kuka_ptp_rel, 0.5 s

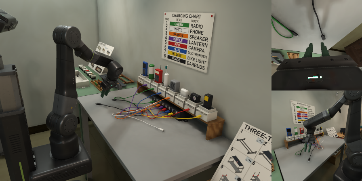R joints -30 18 95 31 68 -98, 378 238 70, -21 43 -88, -90 -44 0, 28. Torso joints 279. Base. Camera -68 -1038 610, 44 82 -36, 88 -47 1

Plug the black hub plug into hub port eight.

PTP_REL {A1 -3.86, A2 0.86, A3 1.19, A4 -1.50, A5 3.35, A6 -10.94}
